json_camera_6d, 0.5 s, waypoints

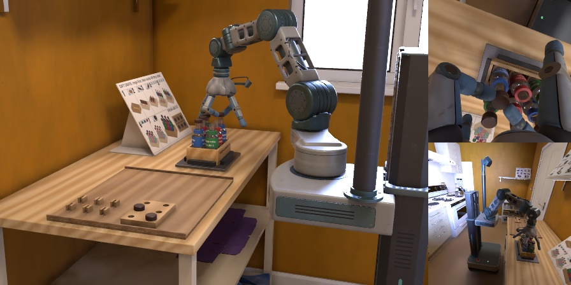R 23 -82 1898, -2 97 25, -68 17 -71, 23, tips 0 -21 126, 109 0 150, 0 21 126, -97 0 156. Base. Camera 1331, 1 -97 -25
{"arm": {"position": [0.023, -0.082, 1.898], "rotation": [0.729, 0.182, -0.660, -0.684, 0.169, -0.710], "gripper": 0.023, "thumb": [0.000, -0.021, 0.126], "index": [0.109, 0.000, 0.150], "middle": [0.000, 0.021, 0.126], "ring": [-0.097, 0.000, 0.156]}, "base": [0.000, 0.000, 0.000]}

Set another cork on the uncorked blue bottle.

{"arm": {"position": [0.023, -0.078, 1.899], "rotation": [0.729, 0.183, -0.659, -0.684, 0.169, -0.710], "gripper": 0.009, "thumb": [0.000, -0.017, 0.124], "index": [0.109, 0.000, 0.150], "middle": [0.000, 0.016, 0.123], "ring": [-0.097, 0.000, 0.156]}, "base": [0.000, 0.000, 0.001]}
